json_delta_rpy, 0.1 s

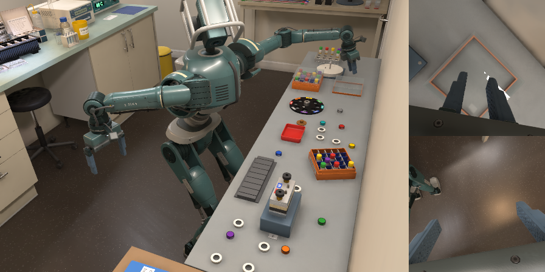R 57 -589 192, 0 0 -100, 0 -100 0, 110. L 390 710 105, 22 23 -95, 72 -69 0, 29. Base. Camera 935 -1140 915, -54 64 -55, 78 62 -5

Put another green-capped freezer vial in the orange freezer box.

{"left": {"position": {"x": -2.6, "y": 9.1, "z": 0.0}, "rotation": {"roll": -0.2, "pitch": 0.0, "yaw": 0.2}}}
